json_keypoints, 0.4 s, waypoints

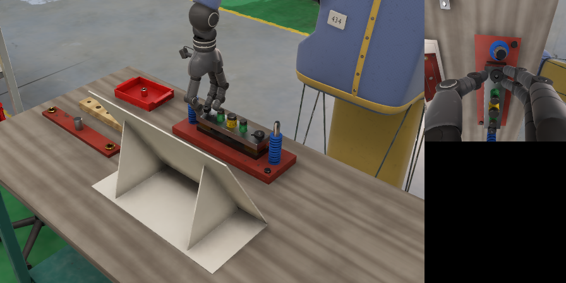R 555 -203 953, -1 0 -100, -100 -4 1, 29, tips 0 -27 176, 15 25 178, -15 25 178. Camera 1372 626 1651, -58 -57 -58, -70 72 -1
{"arm": {"points": [555.5, -202.8, 1072.9, 579.5, -202.3, 952.7, 530.2, -204.2, 953.0], "thumb": [0.0, -26.6, 176.3], "index": [15.2, 25.3, 177.8], "middle": [-15.2, 25.0, 177.6]}}

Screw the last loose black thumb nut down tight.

{"arm": {"points": [563.9, -207.7, 1073.8, 589.0, -207.1, 953.7, 537.8, -209.1, 954.0], "thumb": [0.0, -27.4, 176.2], "index": [15.2, 26.3, 177.7], "middle": [-15.2, 26.1, 177.6]}}
